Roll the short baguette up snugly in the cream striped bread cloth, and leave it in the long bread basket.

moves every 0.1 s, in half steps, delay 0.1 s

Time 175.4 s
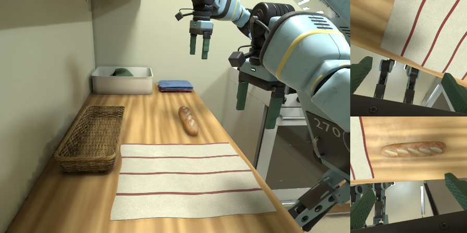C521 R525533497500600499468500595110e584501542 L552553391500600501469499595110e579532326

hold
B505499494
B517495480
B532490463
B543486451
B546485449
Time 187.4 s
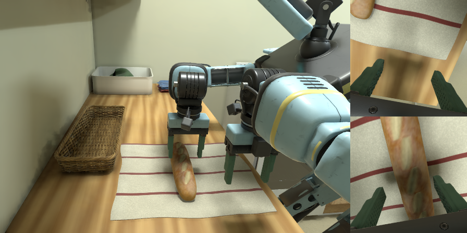C521 R515593412500600500401500488076e519552486 L547584369500600500599500514076e567539294

R574496567e506496562 L520532542500502500500
R578510567e509510561 L520532542
R578514563 L520532542
R578520558 L520534542500502500500
R577526552 L520532542
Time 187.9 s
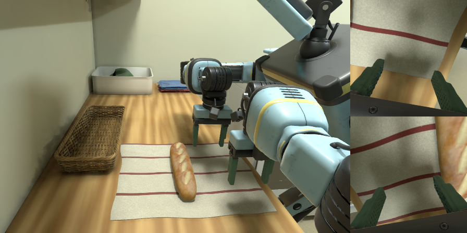C521 R535594429500600500401500488076e521550502 L553593381500600500599500513076e558544302

R578528549499500498500 L520532542
R572528546 L518530538
R544518529 L512520523
R516506509
L500500500
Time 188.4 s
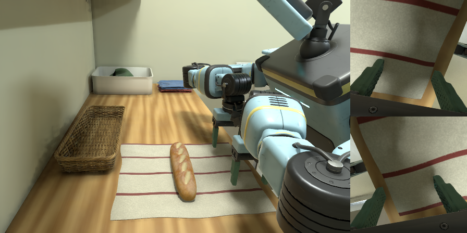C521 R551600439500600500401500488076e524556510 L557600389500600500599500512076e550549312

hold
R497502499 L500502500
R496518500 L500518500
R493534499 L503534501
R493536499 L503536501e502516499
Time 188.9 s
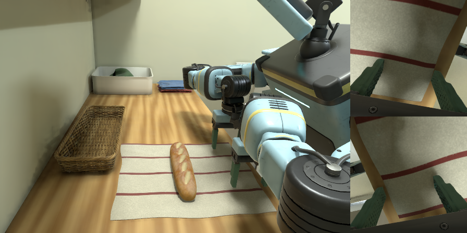C521 R550602439500600500401500488076e524557510 L557602389500600500599500512076e550550312

R496530500 L503530501500502500500
R498524501 L502524499
R500522500 L502520499
R500524500 L499522498
hold
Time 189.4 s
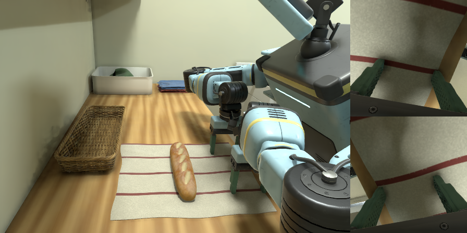C521 R550606439501600500401501488076e525560512 L557606389500600500599500511076e551553312

hold
R496516500501500502490 L496514497498500501490
R490508498501500502490 L492508497498500501490
R485508497501500502490e498494501 L485506497498498501490
R481508499499500503490 L480506497501498502490
R479508500499502503490 L480506497501500502490
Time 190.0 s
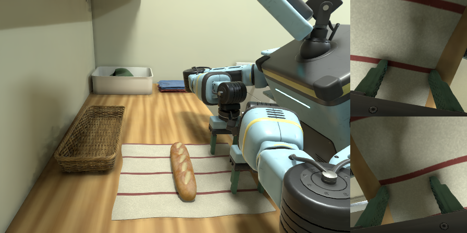C521 R548606439501600500401501488064e525559511 L556606389501600500599499512066e551553312

R479508500501502502490 L482506496498500501490
R478508498501500502490 L480506497498500501490
R478508498501500502490 L480506497498500501490
R481508499501500502490 L480506497501500502490
R481508499501500502490 L482506496501500502490
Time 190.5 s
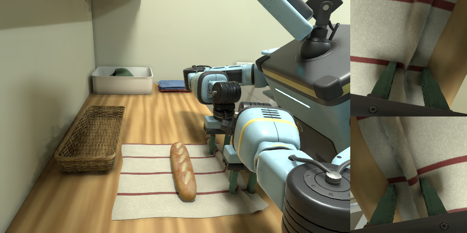C521 R544606438501600500401501488037e525559512 L552606389500600500599500512036e551552311

R484508499499500503490 L485506497500500500490
R488508499499500503490 L488506499498500501490
R494508501501500502490 L493506499498500501490
R496508500500500500491 L496506497500500500491
R496508500500500500492 L497506499500500500492
